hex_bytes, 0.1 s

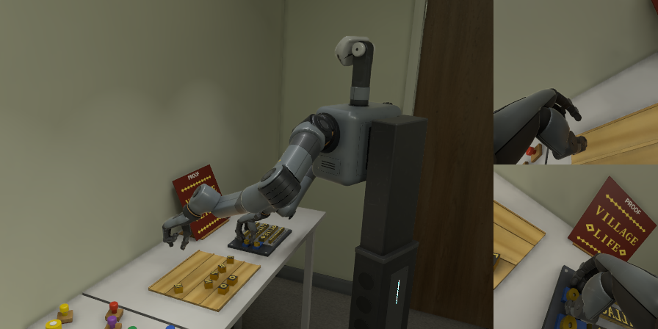R 14 773 1656, -1 100 2, -79 -2 61, 28, tips 17 25 123, 26 69 124, 6 69 125, -13 40 67. L -228 679 1401, -3 100 2, 98 4 -22, 16, tips 16 -24 123, 25 -68 125, 6 -44 75, -13 -40 66. Base. Camera 1613, 1 27 96, 100 -2 0

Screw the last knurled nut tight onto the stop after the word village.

7FD80480A8047FC54EB6C800800800800800800800800800800800800800800800800800800D54800800800800800800800800800800800800800800800
